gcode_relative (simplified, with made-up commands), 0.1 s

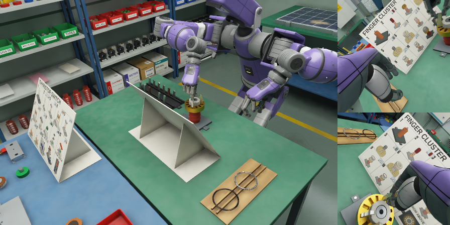R 487 21 171, -1 -3 -100, 88 47 -2, 2, tips 16 34 124, 16 58 126, 7 45 63, -10 43 55. L 439 305 204, 1 0 -100, -90 43 -1, 33, tips 15 -22 124, 24 -71 125, 6 -71 125, -10 -40 66. Base. Camera 1175 740 794, -49 -65 -58, -76 64 -7

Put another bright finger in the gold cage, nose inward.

T1 G91 G1 X0.0 Y-0.2 Z-1.9 A0.0 B0.0 C0.0 S0.0
T2 G91 G1 X0.0 Y0.0 Z0.0 A0.0 B0.0 C0.0 S33.6
